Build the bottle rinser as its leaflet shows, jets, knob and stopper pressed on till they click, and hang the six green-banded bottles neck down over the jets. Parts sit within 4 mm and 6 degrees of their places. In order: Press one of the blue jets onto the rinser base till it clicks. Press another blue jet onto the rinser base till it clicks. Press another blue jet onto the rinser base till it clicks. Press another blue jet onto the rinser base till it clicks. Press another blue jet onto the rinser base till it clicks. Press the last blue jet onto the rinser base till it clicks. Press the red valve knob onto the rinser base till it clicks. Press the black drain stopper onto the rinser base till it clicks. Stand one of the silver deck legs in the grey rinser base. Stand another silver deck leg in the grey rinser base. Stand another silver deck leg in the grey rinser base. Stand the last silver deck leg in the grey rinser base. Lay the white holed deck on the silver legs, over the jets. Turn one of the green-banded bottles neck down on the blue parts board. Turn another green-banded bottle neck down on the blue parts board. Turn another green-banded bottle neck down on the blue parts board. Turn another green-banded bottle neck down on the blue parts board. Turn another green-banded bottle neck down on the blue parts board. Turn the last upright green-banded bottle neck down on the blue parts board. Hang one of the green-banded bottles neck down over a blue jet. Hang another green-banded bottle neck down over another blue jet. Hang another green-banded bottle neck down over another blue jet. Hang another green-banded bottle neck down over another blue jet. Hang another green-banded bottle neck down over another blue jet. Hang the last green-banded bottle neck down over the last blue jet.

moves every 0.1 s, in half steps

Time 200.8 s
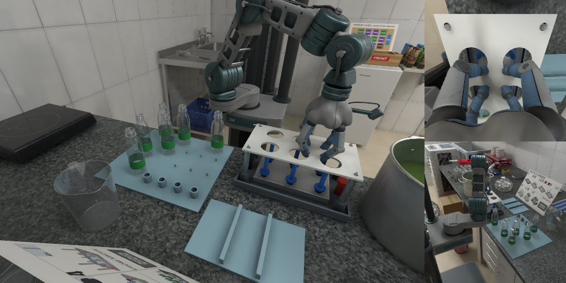C534 R573585373499600501406500465039t500471657i529500657m500529657r471500657e531499427

Ri464498479r536498480
Ri464498479r536498480
Ri464498479r536498480
Ri464498479r536498480
Ri464498479r536498480
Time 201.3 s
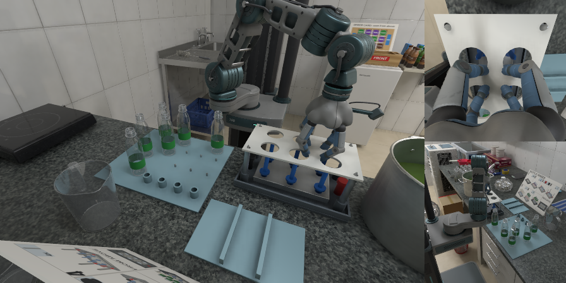C534 R573585373499600501406500465039t500471657i529500657m500529657r471500657e531499427

R498500502t500512495i480499491m500482492r519499491
Rt500501500i499500500m500499500r501500500
Rt500498500i502500500m500502500r498500500
Rt500496500i504500500m500504500r496500500
R500502500t500496499i504500499m500504499r496500499
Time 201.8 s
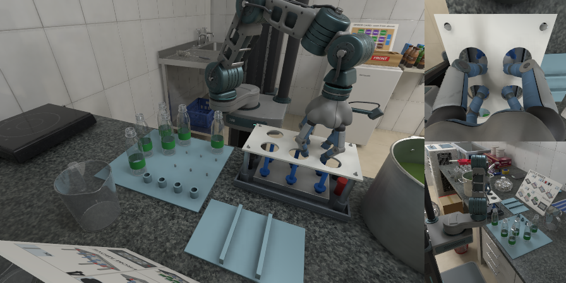C534 R573585373499600501406500465046t500468657i532500658m500533657r468500658e531499427

Rt500497500
Ri502500500m500501500r498500500
Ri502500500r498500500
R500490500t500499500m500501500
R500476500m500501500
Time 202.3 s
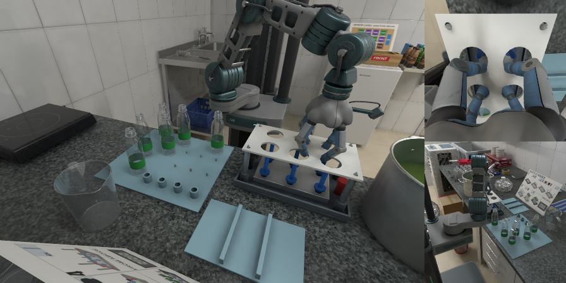C534 R573584373499600501406499465051t500465657i535500657m500535657r464500657e531499427

R494456499t500487500i513500500m500513500r488500500
R483436496498498498500t500477501i523500501m500523501r477500501
R458434489490484499500i521500500r479500500
R427446483478464501500
